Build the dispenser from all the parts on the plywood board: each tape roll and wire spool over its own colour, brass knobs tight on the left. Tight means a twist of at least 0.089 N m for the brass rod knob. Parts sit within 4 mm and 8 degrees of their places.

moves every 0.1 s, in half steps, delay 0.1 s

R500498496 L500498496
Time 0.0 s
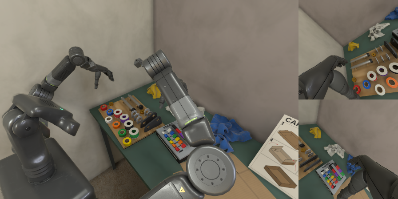C537 R523597384500600500566500575096t515488623i521606624m504606625r487607622l472604602e536582299 L433616452500600500434500425096t515512623i521394624m504394625r487393622l472396602e355614421

R500494496 L500492496
R498482494e498490500 L498482496e506496502
R498468494502500500500e494478500 L498466496e510486500
R496456494e492466498 L498456494502500500500e510474498
R498450494e488458498 L500448494e510466498
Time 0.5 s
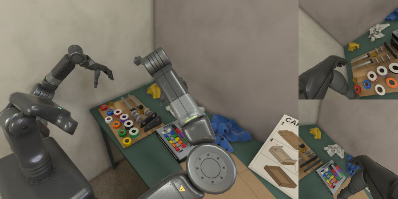C537 R523593383500600500566500575096t515488623i521606624m504606625r487607622l472604602e535578298 L433612452500600500434500424096t515512623i521394624m504394625r487393622l472396602e357611421

R500442496e486452500 L500442496e514462498
R502442496e486452500 L500442496500500500500e514460498
R500452498e488456498 L500450498e508462496
R500460498e490460498 L502458498e506464496
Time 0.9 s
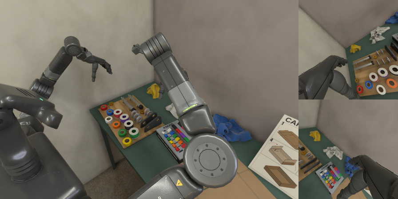C537 R522582383500600500566500575096t515488623i521606624m504606625r487607622l472604602e532569298 L433601452501600500434501425096t515512623i521394624m504394625r487393622l472396602e359603421

R500462498e492462498 L500462498e504466496
R502460498e494462498 L500460496e504464496
R502456496e492458498 L502456496e504462494
R500456496e492456498 L502454496e506460496
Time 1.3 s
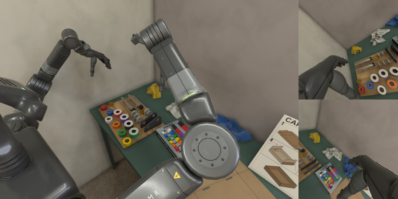C537 R522574383500600500566500575096t515488623i521606624m504606625r487607622l472604602e530561297 L433594452500600500434500425096t515512623i521394624m504394625r487393622l472396602e360596420

R500456496e492458498 L500454498e506462496
R502458498e494458500 L500456498e506464496
R502454498e494456500 L502454498e508460496
R502456498e494454500 L502454498e506458496
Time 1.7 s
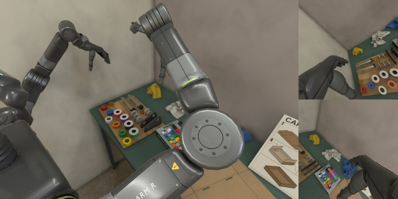C537 R523566383500600500566500575096t515488623i521606624m504606625r487607622l472604602e529552297 L433585452500600500434500425096t515512623i521394624m504394625r487393622l472396602e361589419

R502454498e494454500 L502454498e506460498
R502456498e494456500 L502456498e508462498
R500456498e496458502 L502456498e508464498
R500458498e498458502 L500456498e508464500
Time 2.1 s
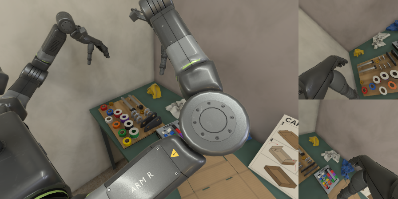C537 R523557383500600500566500575096t515488623i521606624m504606625r487607622l472604602e528543297 L433577452500600500434500424096t515512623i521394624m504394625r487393622l472396602e363581418

R500460498e500458500 L500458496e508466500
R502468496500500500500e502464500 L500468496e506472500
R502480496e502478500 L502480496e508486500
Le510498502
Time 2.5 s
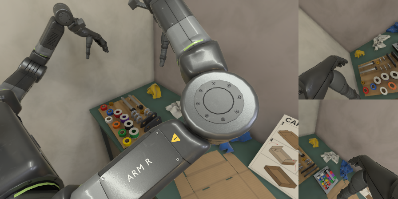C537 R523550384500600500566500575096t515488623i521606624m504606625r487607622l472604602e528536297 L433570452500600500434500424096t515512623i521394624m504394625r487393622l472396602e364576418

Re500500502 L500496496498500500500e508502502
hold
L498492496500500500500
L500498496
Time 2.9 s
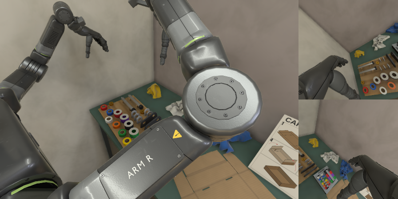C537 R523550384500600500566500575096t515488623i521606624m504606625r487607622l472604602e528536297 L433569452500600499434500425096t515512623i521394624m504394625r487393622l472396602e364576418

hold
B503494495
B509483486
B516469475
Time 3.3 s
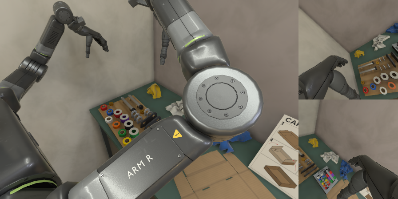C537 R524550383501600500566500575096t515488623i521606624m504606625r487607622l472604602e532537294 L435570452501600499434500425096t515512623i521394624m504394625r487393622l472396602e370576419

B522458466
B525451461
B525449460
B523454464
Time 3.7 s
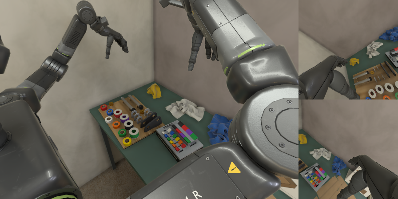C537 R555550365500600500574500567096t515488623i521606624m504606625r487607622l472604602e552537275 L473569443500600500426500432096t515512623i521394624m504394625r487393622l472396602e405576418

B518464471
B511478482
B504491492
hold
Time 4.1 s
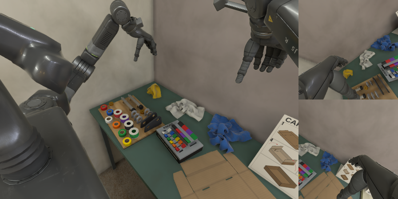C537 R574550350499600501579500562096t515488623i521606624m504606625r487607622l472604602e562536265 L499569434499600500421500438096t515512623i521394624m504394625r487393622l472396602e422576415

hold
hold
hold
hold
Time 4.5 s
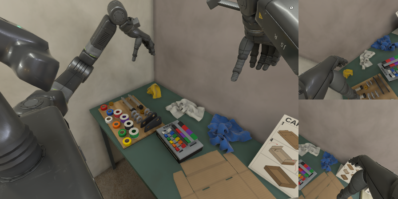C537 R571550352500600500579500562096t515488623i521606624m504606625r487607622l472604602e561537265 L496570436500600499422500438096t515512623i521394624m504394625r487393622l472396602e423576415

hold
hold
hold
hold
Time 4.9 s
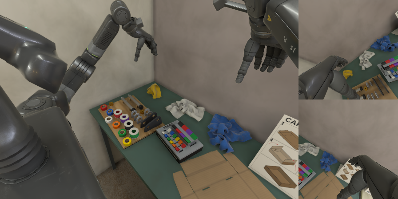C537 R573550351500600500579500562096t515488623i521606624m504606625r487607622l472604602e562536265 L498569435500600500421500438096t515512623i521394624m504394625r487393622l472396602e423576415

hold
hold
Ri499500500m500491500r500498500
Ri497500500m500470494r500475500l501490505
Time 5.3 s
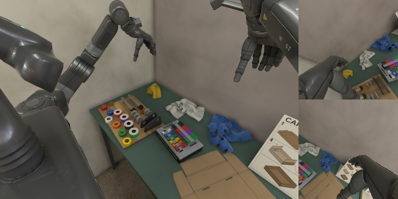C537 R572550352500600500579500562096t515488623i521606624m504606625r487607622l472604602e562536265 L497570436500600499421500438096t515512623i521394624m504394625r487393622l472396602e423576415

Ri495500500m501447474r501445484l504460505
Ri495500500m502449453r502441459l507438483
Rm502470457r502462446l506448457
Rr502488462l503476456
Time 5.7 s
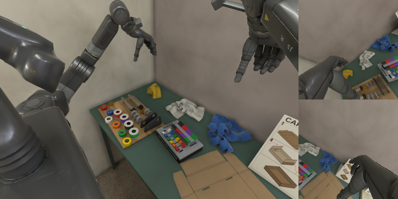C537 R572550351500600500579500562073t515488623i516605624m505547589r489545593l477550598e562536265 L497569436500600499421500438096t515512623i521394624m504394625r487393622l472396602e423576415

Rl500498473
Rm500500498l500500493
Rr500500499l501500498
Rl501500498
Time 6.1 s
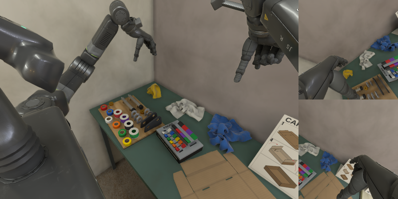C537 R572550351500600500579500562072t515488623i515605624m506544574r490540567l479538561e562536265 L497569436500600499421500438096t515512623i521394624m504394625r487393622l472396602e423576415

Rl500500498
Rl500500499
R496502500504500504500
R492508506508500510500l500501500
R486516516512500518500
R480522522516500528500e510522500
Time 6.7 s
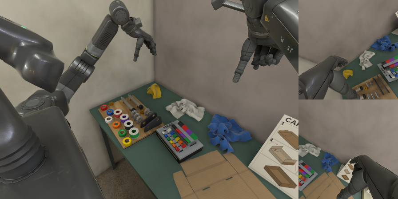C537 R571551353496600503579501562072t515488623i515605624m506544574r490540567l479539560e563538265 L497569436500600499421500438096t515512623i521394624m504394625r487393622l472396602e423576415

R472526530522500536500e514528498
R464526536528502546500e518536496
R452524540532506558500e520544498
R444520540532508568500e520550498
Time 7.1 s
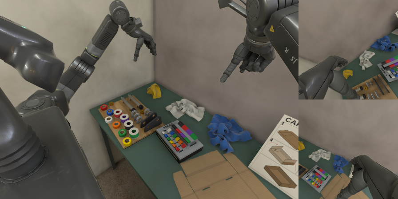C537 R564556361470593519577512562072t515488623i515605624m506544574r490540567l479539560e566545265 L497569436500600499421500438096t515512623i521394624m504394625r487393622l472396602e423576415

R436510538530510578500e518554498
R428498536528512590500e518558498
R424486530522514598500e516558498
R422472524516516606500e514560500
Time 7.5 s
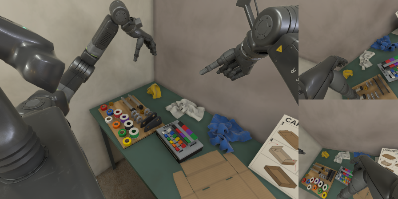C537 R550557369429559538567541562072t515488623i515605624m506544574r490540567l479539560e569556264 L497569436500600499421500438096t515512623i521394624m504394625r487393622l472396602e423576415

R428460516508514612500e510558500
R434450508500512620500e510562502
R446442500490508628500e506562502
R462434494480504634500e504562502
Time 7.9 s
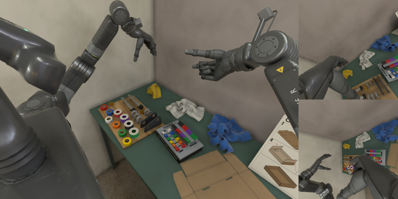C537 R535546374412493548526577559072t515488623i515605624m506544574r490540567l479539560e571567264 L497569436500600499421500438096t515512623i521394624m504394625r487393622l472396602e423575415

R482444492470500638500e502570502
R500438490466494642500e500564500
R520452490458488646500e498568496
R542464490454482650500
